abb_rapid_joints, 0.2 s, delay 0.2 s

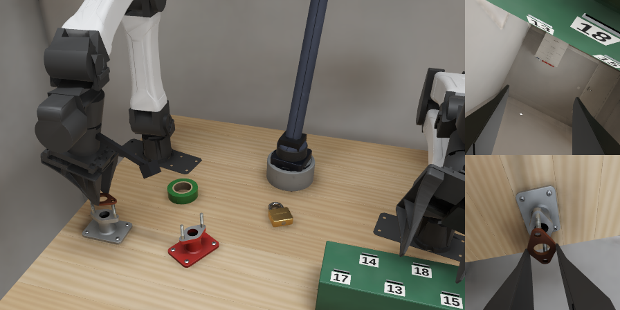R joints 15 -2 113 70 105 94, 311 -237 87, 5 -26 -96, 98 19 0, 31. L joints -11 -84 161 29 81 14, 265 301 135, 96 2 -29, -10 96 -27, 75. Camera 788 278 606, -74 -39 -55, -46 89 -1
T_ROB_R: MoveAbsJ [14.7,-2.3,113.5,69.7,105.2,93.7], vmax, fine, tool0;
T_ROB_R: g_MoveTo 30.8;
T_ROB_L: MoveAbsJ [-10.7,-83.7,161.3,29.3,81.1,13.9], vmax, fine, tool0;
T_ROB_L: g_MoveTo 75.0;

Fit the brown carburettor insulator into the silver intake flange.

T_ROB_R: MoveAbsJ [14.7,-1.8,113.5,69.6,105.2,93.0], vmax, fine, tool0;
T_ROB_R: g_MoveTo 26.5;
